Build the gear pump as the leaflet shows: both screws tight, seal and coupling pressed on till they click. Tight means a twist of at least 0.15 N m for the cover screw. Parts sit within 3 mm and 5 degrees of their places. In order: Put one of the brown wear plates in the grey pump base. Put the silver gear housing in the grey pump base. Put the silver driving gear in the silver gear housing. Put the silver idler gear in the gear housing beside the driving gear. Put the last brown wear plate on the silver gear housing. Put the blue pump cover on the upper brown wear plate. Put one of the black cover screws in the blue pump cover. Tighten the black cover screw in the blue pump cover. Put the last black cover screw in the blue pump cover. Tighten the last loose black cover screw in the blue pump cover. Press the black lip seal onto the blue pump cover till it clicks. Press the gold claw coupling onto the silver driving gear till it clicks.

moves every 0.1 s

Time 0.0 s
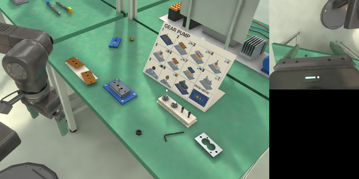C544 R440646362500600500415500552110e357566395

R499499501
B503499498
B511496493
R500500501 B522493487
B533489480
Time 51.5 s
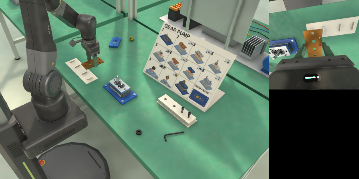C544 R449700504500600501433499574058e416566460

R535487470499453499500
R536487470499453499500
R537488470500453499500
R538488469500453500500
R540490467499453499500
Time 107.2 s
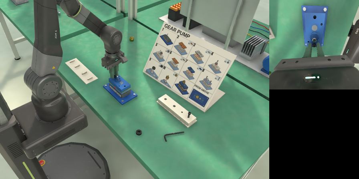C544 R478704484500600500438500421017e431568460

R499500500500444499500
R499500500500444500500
R499500500500444500500
R500500499500448500500
R500499499500467500500
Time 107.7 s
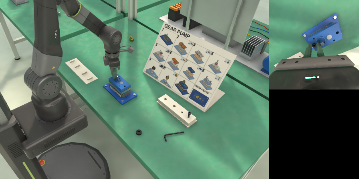C544 R477704484500600500534500406017e431568460

hold
hold
R499500500
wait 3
R500499500500500500483
hold
hold
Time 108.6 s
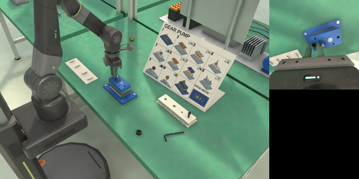C544 R478704484500600500544500410017e431568460

hold
hold
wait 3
R500500499500522500500
R500500499500545500500
R500500499500555500500
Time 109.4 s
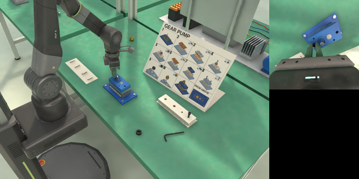C544 R478704484500600500513500401011e431568460

R499500499500555500500
R499500499500555500500
R499500499500555500500
R500500499500555500500
R500500499500556500500
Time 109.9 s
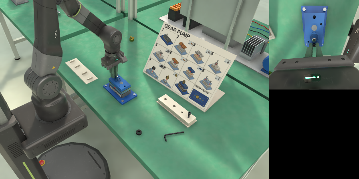C544 R478704484500600500423500437011e431568460

R500500499500556500500
R500500499500555500500
R500500499500555500500
R500500500500555500500
R500500500500555500500
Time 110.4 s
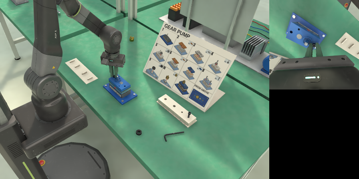C544 R477704484500600500406500533011e431568460

R500500499500555500500
R500500499500556500500
R500500499500556500500
R500500499500555500500
R500500499500555500500
